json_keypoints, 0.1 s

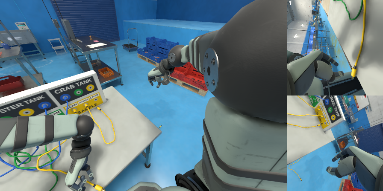R 470 -276 1077, 8 -19 -98, 90 43 -1, 11, tips 13 23 104, 13 56 105, 5 36 62, -9 34 55. L 272 131 877, -46 -25 -85, 53 -84 -4, 11, tips 12 -23 104, 13 -56 106, 5 -37 62, -8 -34 55. Base. Head -27 41. Camera 129 -38 1369, 67 -34 -66, -45 -89 0
{"right": {"points": [460.4, -253.4, 1194.1, 456.1, -282.8, 1076.8, 484.0, -269.6, 1076.6], "thumb": [12.5, 22.7, 104.4], "index": [12.6, 55.9, 105.2], "middle": [5.4, 36.4, 62.3], "ring": [-8.7, 33.7, 55.1]}, "left": {"points": [326.7, 160.9, 979.0, 280.1, 118.2, 875.9, 263.5, 144.2, 877.2], "thumb": [12.4, -22.8, 104.4], "index": [13.0, -55.9, 105.6], "middle": [4.8, -36.7, 62.1], "ring": [-8.4, -33.8, 55.4]}, "base": [0.0, 0.0, 0.000], "head": [-0.465, 0.723]}

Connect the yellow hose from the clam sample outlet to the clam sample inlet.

{"right": {"points": [460.2, -252.8, 1194.2, 456.0, -282.4, 1077.0, 483.8, -269.2, 1076.7], "thumb": [12.2, 22.2, 104.1], "index": [12.5, 55.6, 105.2], "middle": [5.3, 36.5, 62.8], "ring": [-8.8, 34.0, 55.3]}, "left": {"points": [316.7, 172.4, 964.2, 275.1, 121.7, 862.6, 255.1, 144.8, 863.8], "thumb": [12.2, -22.6, 104.4], "index": [13.0, -55.6, 105.5], "middle": [4.7, -36.8, 62.2], "ring": [-8.4, -33.8, 55.5]}, "base": [0.0, -0.1, 0.000]}
